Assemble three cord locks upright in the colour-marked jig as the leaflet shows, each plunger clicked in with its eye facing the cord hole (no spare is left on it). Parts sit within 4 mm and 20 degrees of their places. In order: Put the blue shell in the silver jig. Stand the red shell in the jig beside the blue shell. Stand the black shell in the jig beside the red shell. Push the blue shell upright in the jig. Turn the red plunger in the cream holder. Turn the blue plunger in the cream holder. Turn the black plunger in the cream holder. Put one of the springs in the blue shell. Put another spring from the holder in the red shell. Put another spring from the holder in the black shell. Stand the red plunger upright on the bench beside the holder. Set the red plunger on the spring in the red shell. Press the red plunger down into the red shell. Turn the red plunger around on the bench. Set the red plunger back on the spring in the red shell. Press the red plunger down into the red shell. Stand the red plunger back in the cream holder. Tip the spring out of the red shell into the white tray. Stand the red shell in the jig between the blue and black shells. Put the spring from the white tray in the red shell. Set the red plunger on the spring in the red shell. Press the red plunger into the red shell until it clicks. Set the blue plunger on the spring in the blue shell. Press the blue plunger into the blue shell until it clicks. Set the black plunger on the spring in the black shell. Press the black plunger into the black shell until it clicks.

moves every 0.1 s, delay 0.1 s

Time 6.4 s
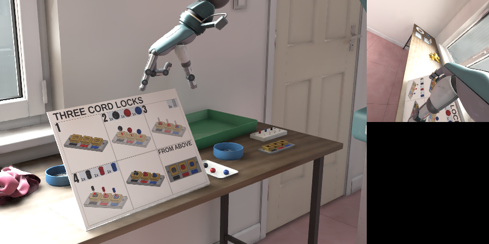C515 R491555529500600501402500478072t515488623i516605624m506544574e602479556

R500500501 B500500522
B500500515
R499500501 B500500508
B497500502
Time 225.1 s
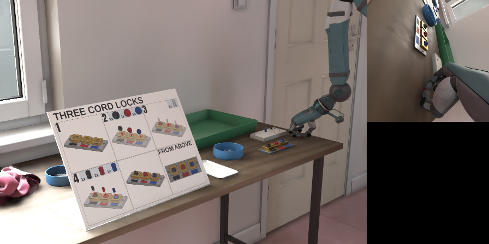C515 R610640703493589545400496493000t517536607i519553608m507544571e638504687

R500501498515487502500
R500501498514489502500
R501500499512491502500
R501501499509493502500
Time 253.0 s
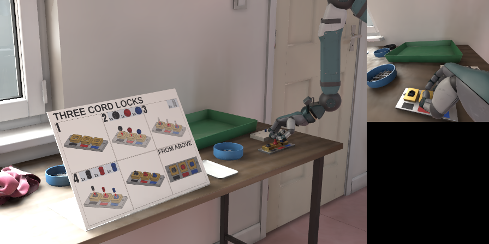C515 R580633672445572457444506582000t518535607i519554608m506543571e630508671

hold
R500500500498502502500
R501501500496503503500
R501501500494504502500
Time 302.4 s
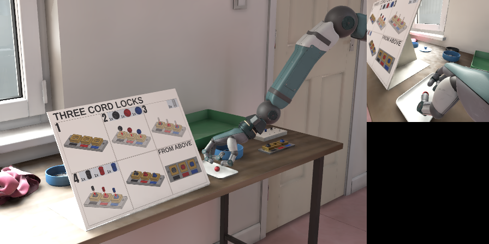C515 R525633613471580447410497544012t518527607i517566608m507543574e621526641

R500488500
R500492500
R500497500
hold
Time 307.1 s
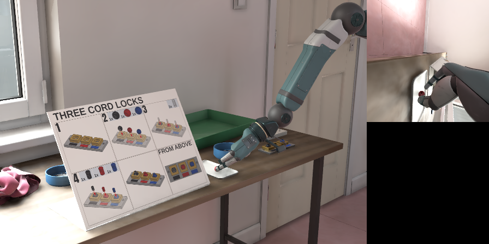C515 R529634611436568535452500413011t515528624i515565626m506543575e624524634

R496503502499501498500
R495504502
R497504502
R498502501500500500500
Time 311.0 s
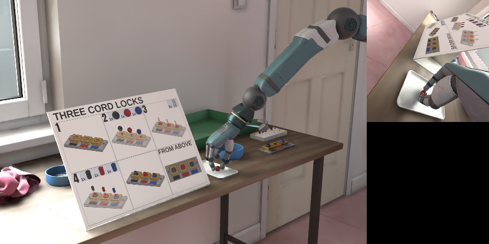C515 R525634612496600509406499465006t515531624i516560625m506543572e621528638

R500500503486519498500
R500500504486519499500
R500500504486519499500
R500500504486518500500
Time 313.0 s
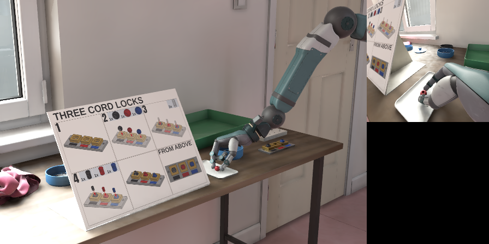C515 R526635614463572441415500553006t515531624i516560625m506543572e621527642

R500496500
R500495500
R500495500
R500495500
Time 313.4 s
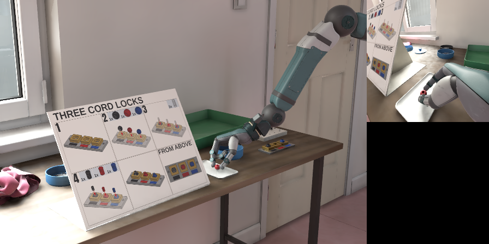C515 R526633614463572441415500553006t515531624i516560625m506543572e621526642

R500494500
R500495500
R500496500
hold
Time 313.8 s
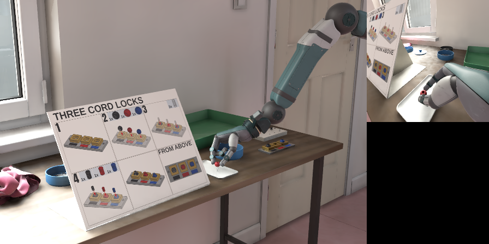C515 R526631614463572441415500553006t515531624i516560625m506543572e622524642

hold
hold
R503490502502499500500
R506480506506497501500
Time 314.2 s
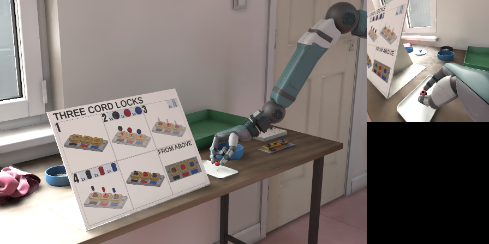C515 R526630615464572441415499552006t515531624i516560625m506543572e622523642

R514472513513492503500
R521470519521488504500
R526471523525485504500
R528474525526485504500
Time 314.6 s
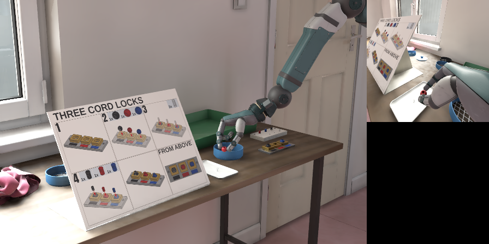C515 R534618623467584457408482536006t515531624i516560625m506543572e629508646

R530479526527485504500
R531484527527484503500
R533490529527485503500
R534495529527485503500
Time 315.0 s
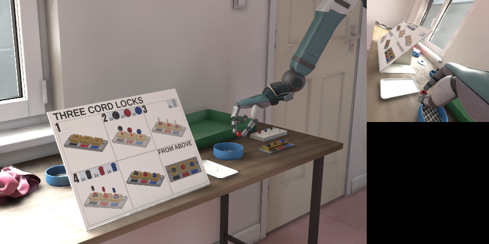C515 R546611634468593482405469509006t515531624i516560625m506543572e635499650

R534499530528485502500
R534502530528485502500
R534506531528486501500
R534511530528486501500
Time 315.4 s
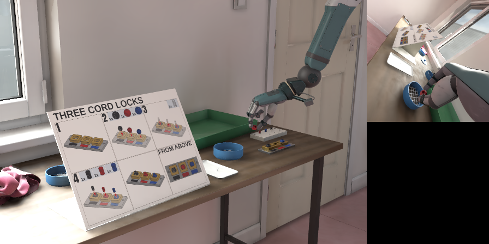C515 R562612650464592517409470471006t515531624i516560625m506543572e643491655

R533517529528486501500
R531521528528486500500
R528524526526487499500
R526525524523489499500
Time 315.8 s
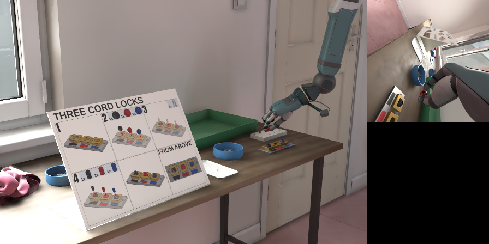C515 R575620662457579543418486444006t515531624i516560625m506543572e640494658

R522524520520491500500
R516522516516493500500
R510518510509496499500
R504514505504498499500
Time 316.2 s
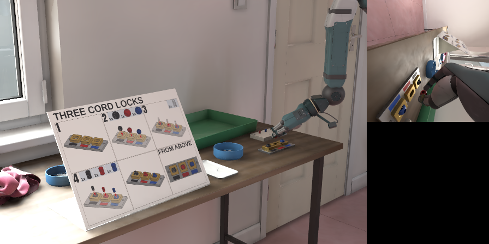C515 R582628669452568555425500434006t515531624i516560625m506543572e633501661

R501508502
R501503501500500500500
hold
R500500500
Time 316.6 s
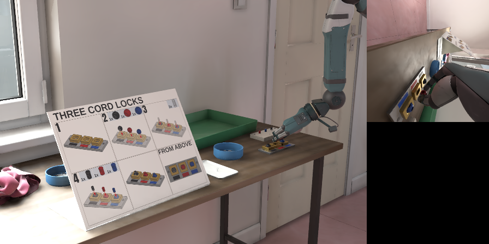C515 R582630670452567556425501434006t515531624i516560625m506543572e631503661

hold
R499503500
R499505500
R499505500500500499500
R499503500
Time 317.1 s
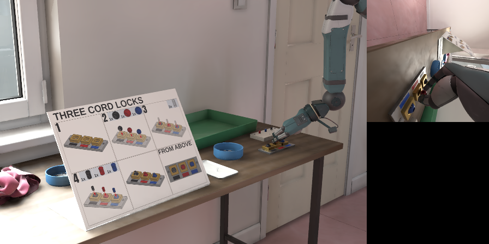C515 R582632670452568556425501434006t515531624i516560625m506543572e631505661

R500502500
hold
hold
Ri500499500
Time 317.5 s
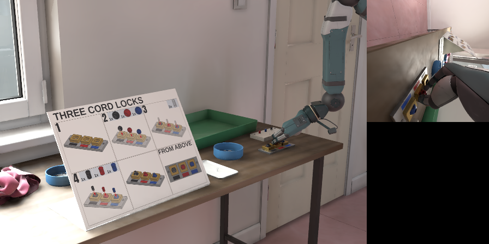C515 R582633670452568556425502434006t515531624i516560625m506543572e630505661

Rt500501500
Rt500499500i500501500
Rt500496500i500503500
Rt500496500i500504500
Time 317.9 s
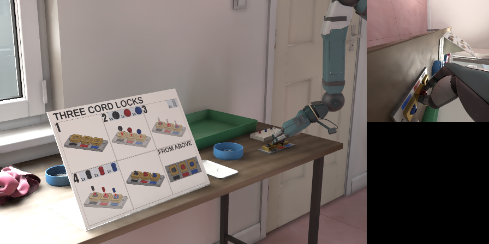C515 R582633670452568556425502434007t515530625i516561626m506543572e630505661

Ri499505500
Rt500499500m500500501
Rt500501500m500500502
Ri500501500
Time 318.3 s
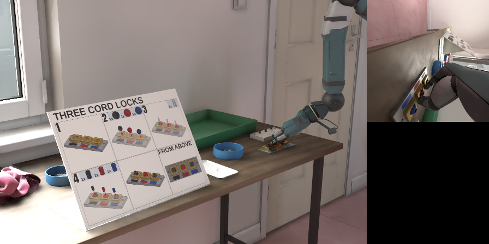C515 R582633670452568556425502434012t515527625i515565626m506543573e630505661

R500498500
R500496500
R500494500
R500492500499501500500
R499489500498502499500
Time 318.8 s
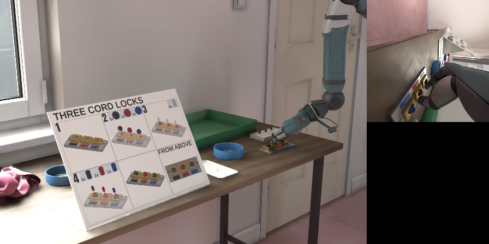C515 R582631670452568556425502434011t515528625i515566626m506543574e632503661

R498487500495503497500
R495485499491507495500
R493485497487510493500
R492487497485511491500
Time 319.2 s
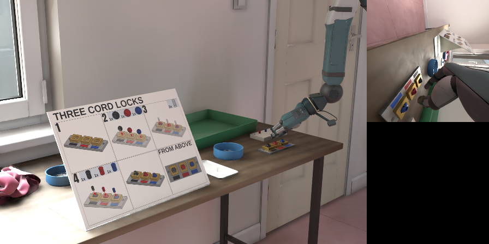C515 R581626669460576552420499439011t515528625i515566626m506543574e638495661

R492489496486511491500
R493493496489509493500
R493497496492507495500
R494499497494505496500
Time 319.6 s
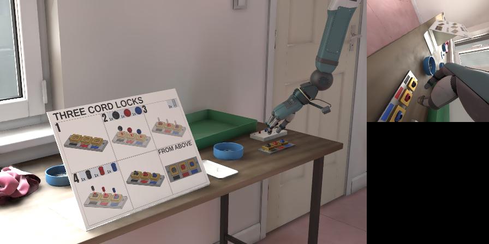C515 R579622667475587542413499451011t515528625i515566626m506543574e642491661

R496500498496504497500
R498500499498502499500
hold
hold
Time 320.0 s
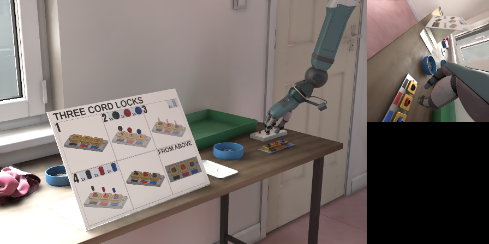C515 R577622666481591538410500456011t515528625i515566626m506543574e643491661

hold
Rt500499500i500502500
Rt500491502i499512502
Rt499476502i499526502
Rt500466499i500533499
Rt500468497i501528496
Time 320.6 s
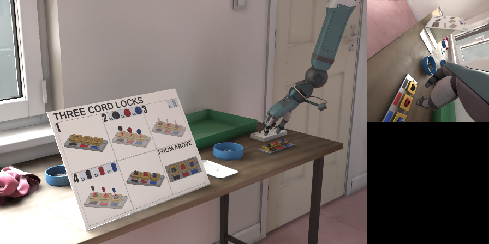C515 R577622666481591538410500456026t515520626i514577628m506543574e643491661

hold
hold
hold
hold
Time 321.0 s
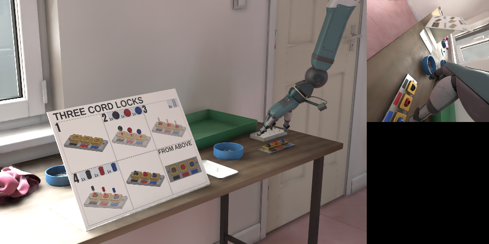C515 R577622666481591538410500456070t515488623i515603624m506543574e643491661

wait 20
R497498497499500500500t500515501i500487501
R494497493t501516500
R489496489498499500500t500514498i500488499
R485494485498499500500t500509493i500490490
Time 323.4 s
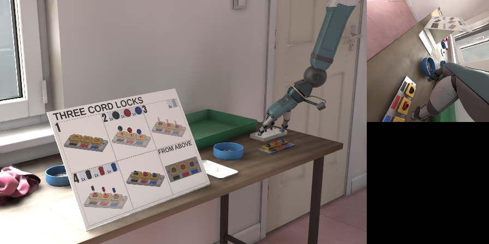C515 R575621664481591536410499456049t516503624i515590625m506543574e643491659

R480493481497499500500t500511486i500488482
R477492477496499499500t501511485i501489484
R474493475495500499500t501512488i501491490
R473494474495500500500t501512494i501490497
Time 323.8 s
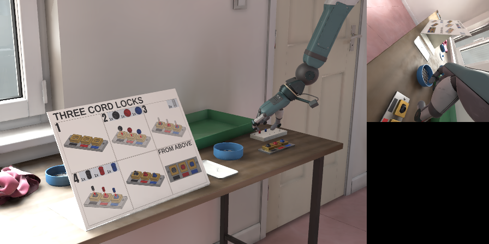C515 R565618655482593531411498455029t516516608i516576608m506543574e642492656

R474496473496499500500i502488500
R474497473496499499500t501510499i501490500
R473498473496500499500t501507500i501495500
R473499473495500500500i500497500
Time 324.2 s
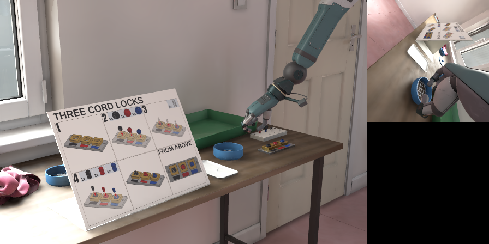C515 R555617645483595526411497455013t517527606i518565608m506543574e639494652

R474501473495501500500t500499500i500499500
R473502473496501499500t499497499i500495499
R473504473496501499500t500499500i500499500
R474506474496501500500t500502499i500497499
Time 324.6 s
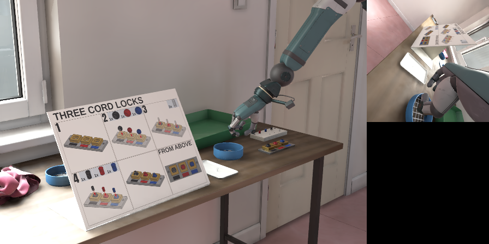C515 R542618632485597520410495456010t517527606i518562607m506543574e633502647

R475509474496501500500t501509498i501493497m500500497
R476512476496501499500t500501500i500499500m500500501
R478514478496502499500t500500501i499503501m500500501
R480515480496502500500i499505502
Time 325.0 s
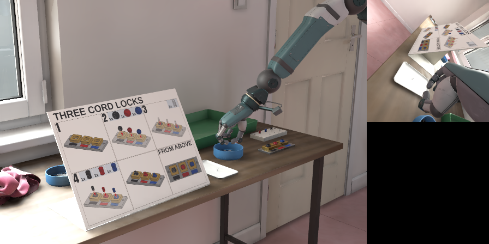C515 R532623622487598515409494459005t518531606i518560607m506543574e627513642

R483515483497502500500
R486515485497501500500
R489515488498501500500
R492514491
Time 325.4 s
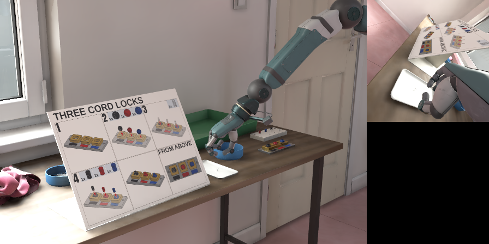C515 R526630615488599511408493461007t517530606i518563608m506543574e623522639

R495513495499500500500
R497512497
R499509499
R500506500
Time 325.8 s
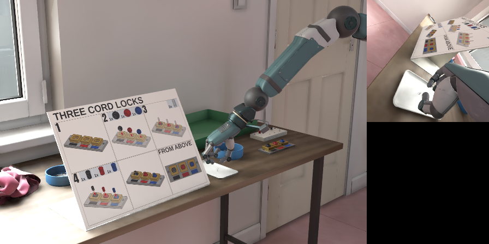C515 R524635613488599510408493461007t517530606i518563608m506543574e621528638

R500503500
hold
hold
hold
R501503500
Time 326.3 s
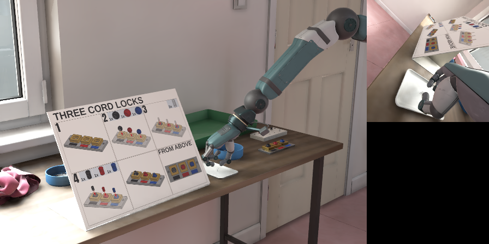C515 R524636613488599510408493461007t517530606i518563608m506543574e621528638

R501506500
R501507500
R500505500
hold
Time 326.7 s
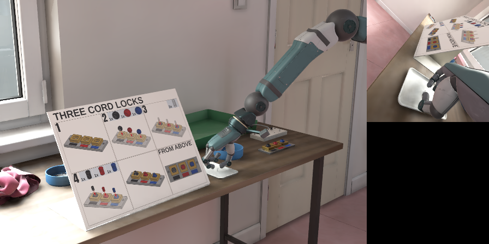C515 R525638613488599510408493461007t517530606i518563608m506543574e621530638

hold
hold
R501501500
hold
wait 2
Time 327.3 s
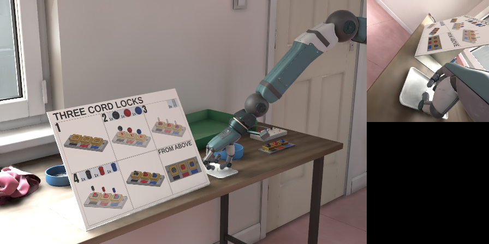C515 R525638613488599510408493461007t517530606i518563608m506543574e621530638

Rt500505500i500495500
hold
Ri501495500
Ri501495500
Rt500502500i501495500
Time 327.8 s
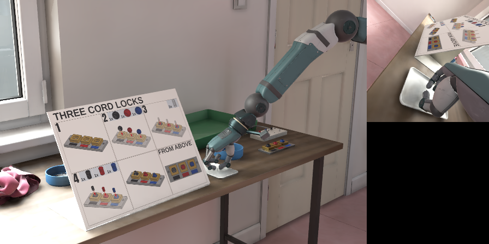C515 R525638613488599510408493461001t517535607i518558608m506543574e621530638

Rt500497500i500495500
R500500501t500498500i500499500
Rt500500499i500499499m500500499
Rt500504500i500497500m500500501
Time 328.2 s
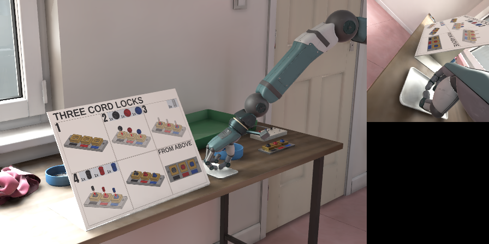C515 R525638613488599510408493461000t517534607i519554608m506543574e621530638

Rt500505500i500497500
Rt500505500m500500501
Rt500500499
Rt500500499i500498498m500500499
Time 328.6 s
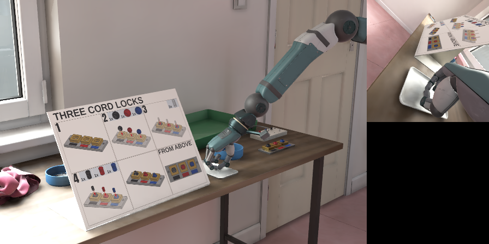C515 R525638613488599510408493461000t517538607i519553609m506543575e621530638

Rm500500498
Rt500501500
Rm500500498
Ri500498500
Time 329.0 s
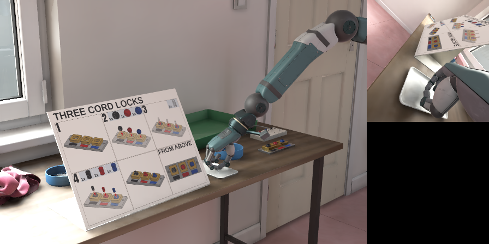C515 R525638613488599510408493461000t517536606i519552608m506543573e621530638

hold
hold
hold
R500499500
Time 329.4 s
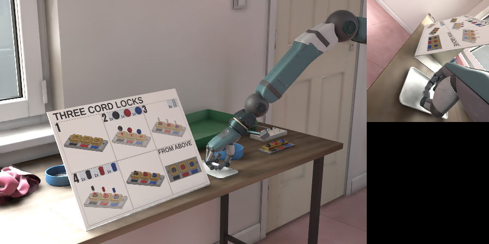C515 R525638613488599510408493461000t517536607i519551608m507543572e621530638

R500498500
R500496500
R501494501
R504489504500501500500
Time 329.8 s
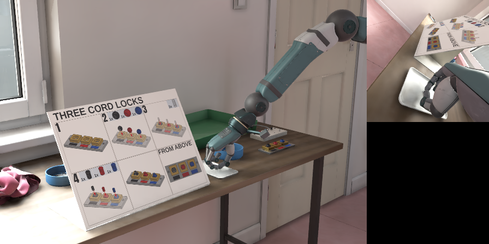C515 R525638613488599510408493461000t517536607i519551608m507543572e621529638

R508482509
R518473519500503500500
R527467528500504500500
R535468536500505500500t501502499i500499499
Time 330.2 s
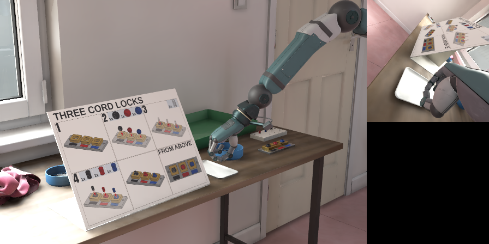C515 R530628619488599510407493464000t517536607i519551608m507543572e626515642

R539472541500506499500
R542480544500507499500
R544488547500507499500
R544496548500508499500
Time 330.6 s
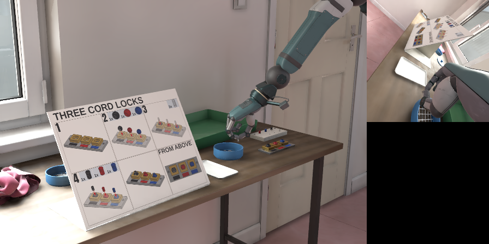C515 R547618636489599511404492472000t518536607i519551608m507543572e636498650

R544502548500509499500
R544508548500509499500
R543513547501509499500
R539518543500509499500
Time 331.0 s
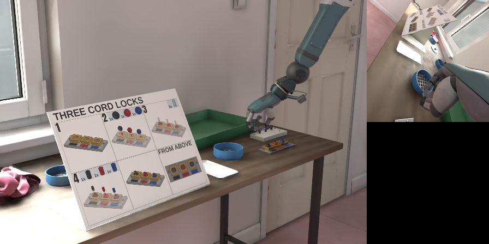C515 R565619656490599512402492484000t518536607i519551608m507543572e641492659

R533520537500508499500
R526521529500507500500
R519519522500505500500
R512516514
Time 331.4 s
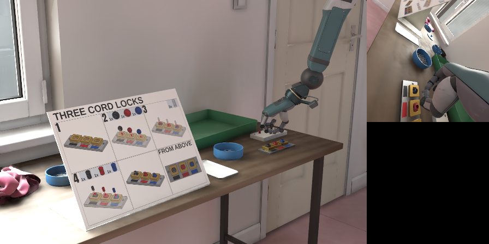C515 R578628669492599513400492496000t518536607i519551608m507543572e639495665

R505512507500501499500
R501507502
R500503501500500500500
hold
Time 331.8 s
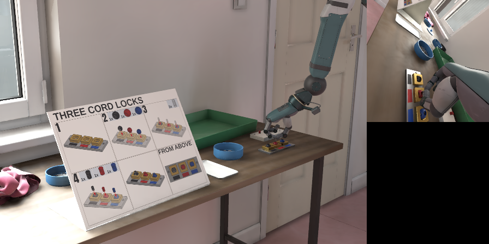C515 R580632672493599513400493497000t518536607i519551608m507543572e637497666

hold
R499500501498502497500
R499500502495505495500
R499500502494507493500
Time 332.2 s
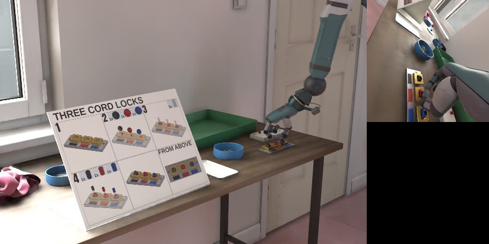C515 R580632672496599511400496500000t518536607i519551608m507543572e637497666

R499501502494507493500
R499501502496505495500
R500502501
R500503500
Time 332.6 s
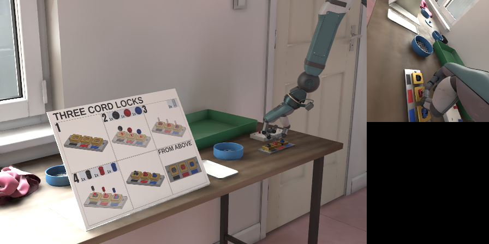C515 R580633672504600505400504508000t518536607i519551608m507543572e638496667

R500504500
R500504500
hold
R500501500
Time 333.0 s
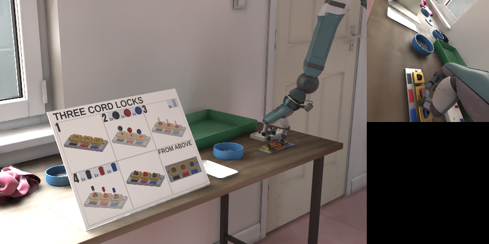C515 R580634672505600505400504508000t518536607i519551608m507543572e637498667

hold
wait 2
Rt500501499
Rt500501500i500499500
Rt500498500i500502500
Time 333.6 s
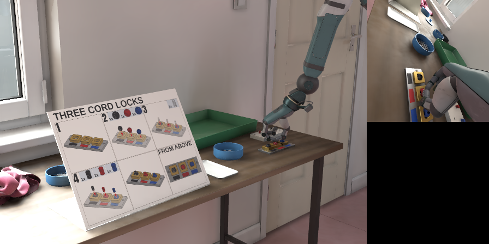C515 R580634672505600505400504508000t518536607i519551608m507543572e637498667

Rt500495500i499505500
Rt500490500i499513500m500500501
Rt500495500
Ri499507500m500500502
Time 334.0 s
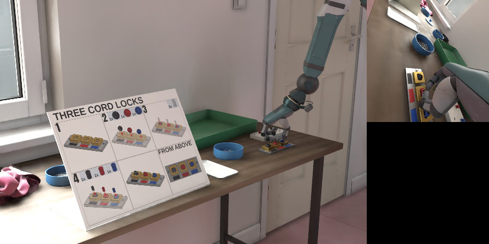C515 R580634672505600505400504508006t518530607i518559608m507543572e637498667

hold
R500499500
R500497500
R500495500
